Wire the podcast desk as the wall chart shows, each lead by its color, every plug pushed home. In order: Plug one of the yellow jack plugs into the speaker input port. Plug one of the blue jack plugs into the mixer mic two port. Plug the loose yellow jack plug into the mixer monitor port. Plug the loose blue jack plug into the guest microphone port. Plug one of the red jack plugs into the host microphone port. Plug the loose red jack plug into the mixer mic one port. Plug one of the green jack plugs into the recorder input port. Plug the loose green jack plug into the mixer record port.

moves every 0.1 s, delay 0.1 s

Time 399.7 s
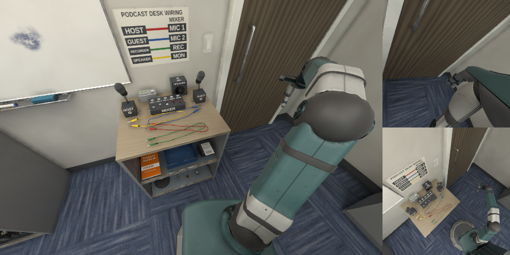C548 R626602391500600500555500584096t515488623i521606624m504606625e564543291

hold
Rm500498500
Ri498500500m500481499
Ri496500500m500456485
Ri495500500m501444462
Ri496500500m502457456
Rm502480467
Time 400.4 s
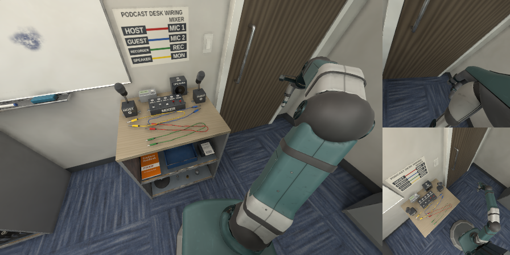C548 R626602391500600500555500584077t515488623i517605624m505554601e564543291

hold
Rm501498493
Rm500500495
R500498500
R500494500e500494500
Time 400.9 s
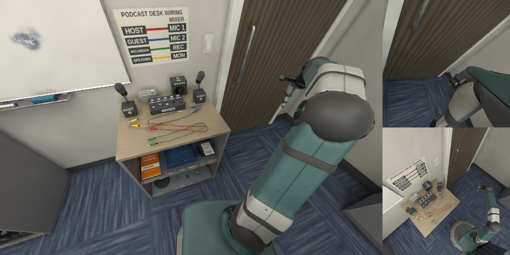C548 R626602391500600500555500584072t515488623i516605624m506543575e564543291

R500488500e500487500
R500483500e500482500
R500479500e500480500
R500474500e500479500
R500474500e500479500
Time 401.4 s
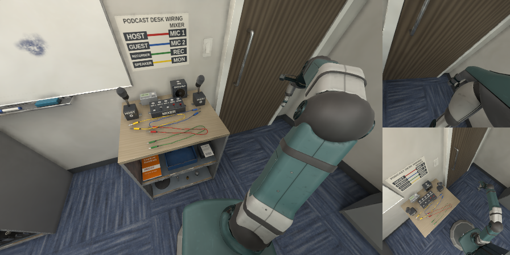C548 R626601391500600500555500584072t515488623i516605624m506544574e564544291

R500478500e500479500
R500480500e500479500
R500480500e500479500
R500479500e500479500
R500480500e500479500
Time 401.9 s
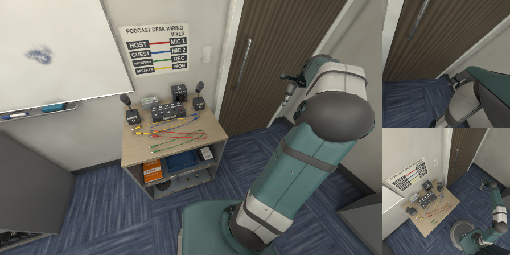C548 R626600391500600500555500584072t515488623i516605624m506544574e564544291

R500480500e500479500
R500480500e500479500
R500479500e500479500
R500479500e500479500
R500478500e500479500
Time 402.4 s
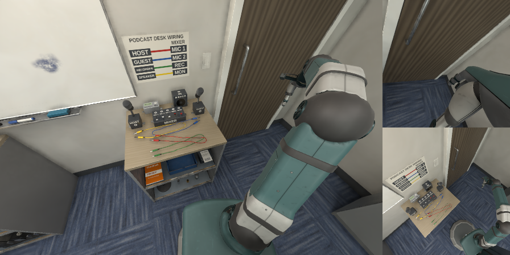C548 R626600391500600500555500584072t515488623i516605624m506544574e564544291

R500480500e500479500
R500480500e500479500
R500480500e500479500
R500482500e500479500
R500487499e500481500
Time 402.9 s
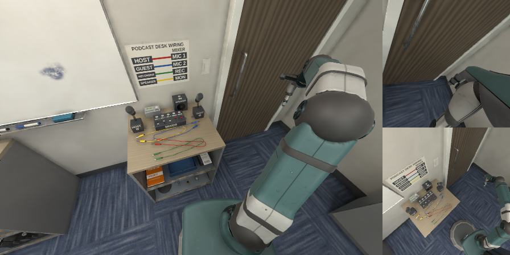C548 R626601391500600500555500584072t515488623i516605624m506544574e564544291

R500494500e500489500
R500498500
hold
hold
hold
hold
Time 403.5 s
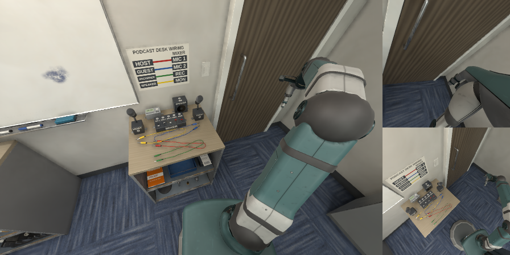C548 R626602391500600500555500584072t515488623i516605624m506544574e564543291

B501500504
B505500513
B511500526
R499500502 B516501539
B520501551
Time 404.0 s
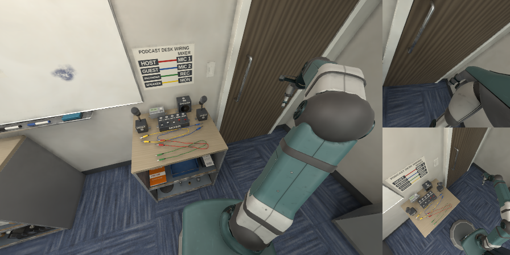C548 R625602391500600500555500584072t515488623i516605624m506544574e565543290

R499500501 B524501560
B527502566
R499500501 B529502573
B530502574
B530502575
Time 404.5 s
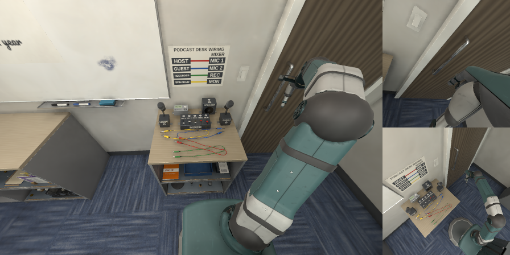C548 R625602391500600500555500584072t515488623i516605624m506544574e566543288

B529502574
B528502569
B526502562
B522501554
B517501544
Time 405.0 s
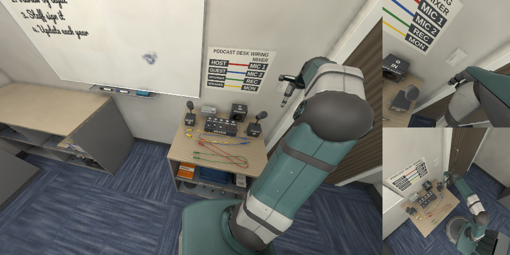C548 R625602391500600500555500584072t515488623i516605624m506544574e565543289

B513501533
R500499499 B508501520
R501500499 B503500508
hold
hold
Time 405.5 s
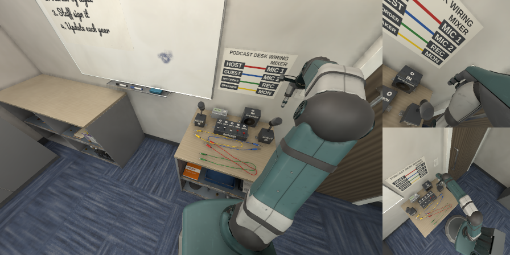C548 R626602390500600500555500584072t515488623i516605624m506544574e564543290

hold
R500500501
hold
hold
hold
R492507501501500501500t500507501i500488501
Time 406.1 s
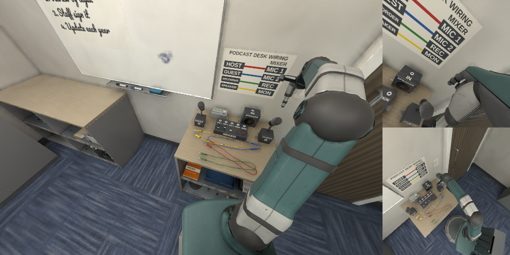C548 R626602391500600500555500584072t515488623i516605624m506544574e564543291

R482514501502500502500t500512501i500483499
R471522501503501502500t500513501i500485497
R464529502505501503500t500511498i500486486
R460533502505501504500t500511492i500488484
R458533503505500504500t501513483i501490487
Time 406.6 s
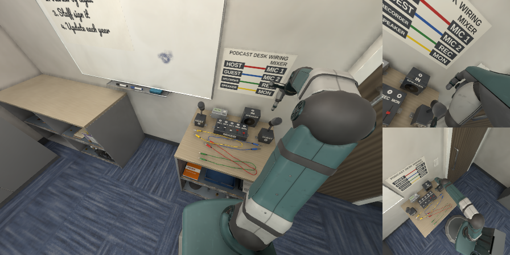C548 R614611391497600505555498583048t515501624i516585620m506544574e560540288

R458533503504500504500t500511484i501491494
R457534503504500505500t500511489i501490499
R457534503504500505500t500511496i500495500
R457534503505499505500t501511499i500495500
R457534504505499505500t500501499i500497499
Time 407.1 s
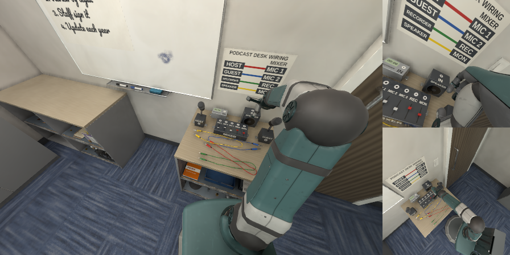C548 R592630393489599513556495583022t516520607i517569608m506544574e555539287

R457534504504499506500t501507497i502489495m500500497
R457534503504499506500t500499500i500498500m500499500
R457534503504499506500t501502500m500500501
R458533503504499506500t500501501
R457534503504498506500t501507498i501494498m500500499
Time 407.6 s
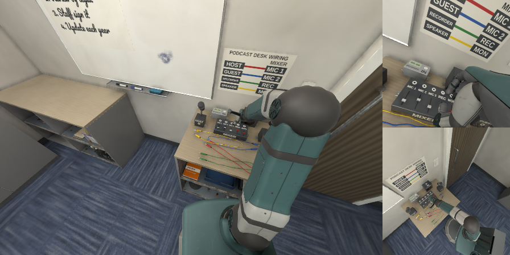C548 R569648395479596521555494583013t517526606i518564607m506543574e552542294

R457534504503498506500t500502500i500501500m500501500
R457534503503498506500m500500501
R457534503503498507500m500500501
R457534503503498507500
R459533503503498507500
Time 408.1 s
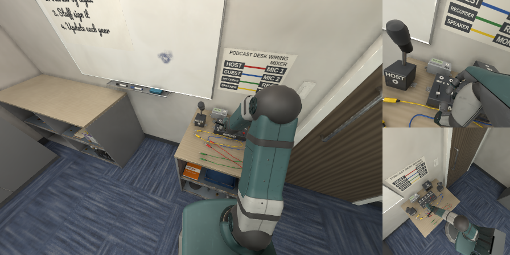C548 R546667396467591525553495585011t517529606i518566607m506544575e547549307

R462531503503498506500
R469525502502499505500
R478517501501499504500
R489508500
R496502500
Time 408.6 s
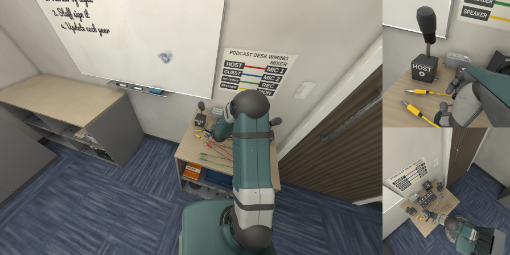C548 R528681398458586528551497586012t517528606i518566607m506543574e541559319

hold
hold
R498501503500497497500
R497503506499494494500
R495505510498491491500
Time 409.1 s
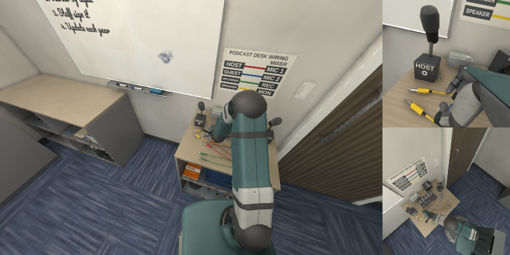C548 R527682398458587527549496587012t517528606i518566607m506543574e540559320

R493507513498488489500
R493508514498487488500
R492507514498486487500
R492507514498485487500
R492507514498486488500
